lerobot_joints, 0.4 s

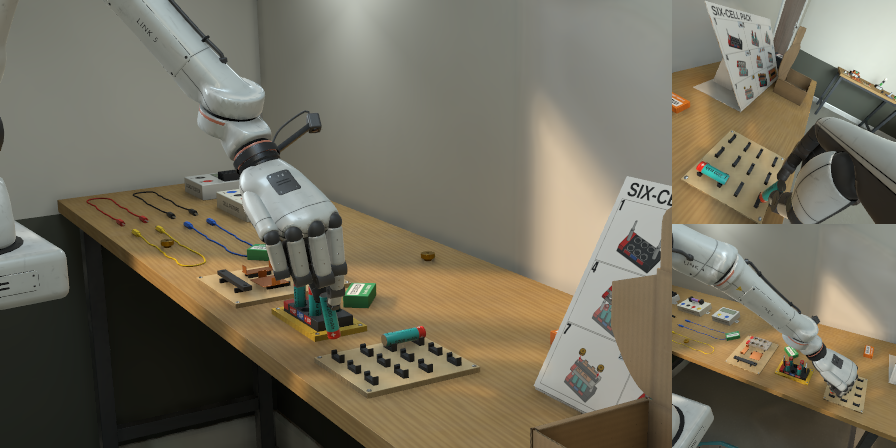R joints 47 18 121 -76 25 108, 424 -468 110, 19 -2 -98, -8 -100 0, 5, tips 21 47 176, 22 85 178, 9 62 103, -14 57 90, -31 56 82. Torso joints 510. Camera -331 -1728 567, 51 83 -24, 85 -53 -3
{"j1.pos": 47.1, "j2.pos": 18.1, "j3.pos": 120.6, "j4.pos": -76.5, "j5.pos": 24.7, "j6.pos": 107.6, "grip.pos": 4, "thumb_x.pos": 21.3, "thumb_y.pos": 47.2, "thumb_z.pos": 176.3, "index_x.pos": 22.2, "index_y.pos": 84.6, "index_z.pos": 177.9, "middle_x.pos": 9.4, "middle_y.pos": 62.0, "middle_z.pos": 102.6, "ring_x.pos": -14.4, "ring_y.pos": 57.2, "ring_z.pos": 90.4, "little_x.pos": -30.6, "little_y.pos": 55.8, "little_z.pos": 81.8, "t1.pos": 510.0}

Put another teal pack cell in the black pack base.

{"j1.pos": 45.4, "j2.pos": 17.9, "j3.pos": 119.7, "j4.pos": -72.7, "j5.pos": 29.0, "j6.pos": 105.5, "grip.pos": 0, "thumb_x.pos": 21.7, "thumb_y.pos": 52.4, "thumb_z.pos": 175.5, "index_x.pos": 22.2, "index_y.pos": 80.7, "index_z.pos": 176.9, "middle_x.pos": 9.4, "middle_y.pos": 62.1, "middle_z.pos": 97.4, "ring_x.pos": -14.3, "ring_y.pos": 58.2, "ring_z.pos": 86.4, "little_x.pos": -29.6, "little_y.pos": 56.8, "little_z.pos": 78.9, "t1.pos": 510.0}
